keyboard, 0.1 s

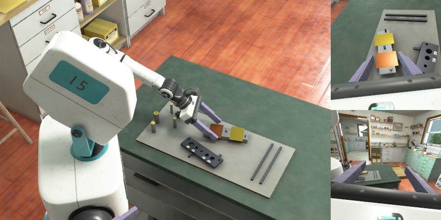R -71 897 536, 73 7 68, 68 8 -73, 128. L 135 1319 1247, 69 71 -16, -23 1 -97, 80. Base. Camera 1363, -3 70 72, 100 5 0

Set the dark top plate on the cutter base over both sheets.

L> a3 r11 s6 e1 j1
